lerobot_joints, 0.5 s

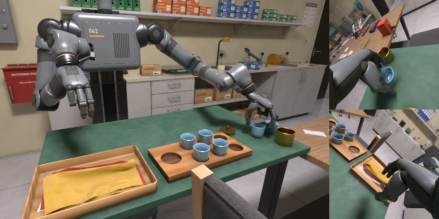R joints 2 16 -24 144 4 -103 22, 434 -151 179, 0 0 -100, 99 17 0, 61, tips 17 8 124, 27 85 125, 6 86 125, -13 40 67. L joints 3 56 -12 99 21 -72 66, 549 504 64, 0 1 -100, -71 -70 -1, 65, tips 16 -6 124, 27 -88 124, 6 -87 124, -13 -40 66. Torso joints 670. Base. Camera 1052 -159 381, -86 39 -34, 42 91 1
{"right_j1.pos": 1.5, "right_j2.pos": 16.3, "right_j3.pos": -23.6, "right_j4.pos": 143.7, "right_j5.pos": 3.9, "right_j6.pos": -102.6, "right_j7.pos": 22.1, "right_grip.pos": 64, "right_thumb_x.pos": 16.8, "right_thumb_y.pos": 7.9, "right_thumb_z.pos": 123.7, "right_index_x.pos": 27.1, "right_index_y.pos": 85.5, "right_index_z.pos": 124.7, "right_middle_x.pos": 5.6, "right_middle_y.pos": 86.0, "right_middle_z.pos": 124.5, "right_ring_x.pos": -13.1, "right_ring_y.pos": 40.4, "right_ring_z.pos": 66.7, "left_j1.pos": 3.4, "left_j2.pos": 56.0, "left_j3.pos": -12.0, "left_j4.pos": 99.4, "left_j5.pos": 21.3, "left_j6.pos": -71.5, "left_j7.pos": 65.8, "left_grip.pos": 67, "left_thumb_x.pos": 16.2, "left_thumb_y.pos": -6.3, "left_thumb_z.pos": 123.8, "left_index_x.pos": 27.3, "left_index_y.pos": -87.6, "left_index_z.pos": 124.4, "left_middle_x.pos": 5.6, "left_middle_y.pos": -87.2, "left_middle_z.pos": 124.4, "left_ring_x.pos": -13.1, "left_ring_y.pos": -40.0, "left_ring_z.pos": 66.3, "t1.pos": 669.6, "forward.pos": 0.0, "left.pos": 0.0, "turn_left.pos": 0.0}

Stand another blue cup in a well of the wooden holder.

{"right_j1.pos": 1.5, "right_j2.pos": 16.3, "right_j3.pos": -23.6, "right_j4.pos": 143.6, "right_j5.pos": 3.9, "right_j6.pos": -102.5, "right_j7.pos": 22.1, "right_grip.pos": 64, "right_thumb_x.pos": 16.9, "right_thumb_y.pos": 7.7, "right_thumb_z.pos": 123.7, "right_index_x.pos": 26.8, "right_index_y.pos": 85.7, "right_index_z.pos": 124.7, "right_middle_x.pos": 5.6, "right_middle_y.pos": 86.2, "right_middle_z.pos": 124.5, "right_ring_x.pos": -13.2, "right_ring_y.pos": 40.4, "right_ring_z.pos": 66.8, "left_j1.pos": 3.3, "left_j2.pos": 55.1, "left_j3.pos": -12.9, "left_j4.pos": 98.3, "left_j5.pos": 20.1, "left_j6.pos": -70.3, "left_j7.pos": 66.2, "left_grip.pos": 68, "left_thumb_x.pos": 16.3, "left_thumb_y.pos": -5.9, "left_thumb_z.pos": 123.8, "left_index_x.pos": 26.9, "left_index_y.pos": -87.8, "left_index_z.pos": 124.3, "left_middle_x.pos": 5.6, "left_middle_y.pos": -88.0, "left_middle_z.pos": 124.4, "left_ring_x.pos": -13.3, "left_ring_y.pos": -40.2, "left_ring_z.pos": 65.8, "t1.pos": 669.6, "forward.pos": 0.0, "left.pos": 0.0, "turn_left.pos": 0.0}
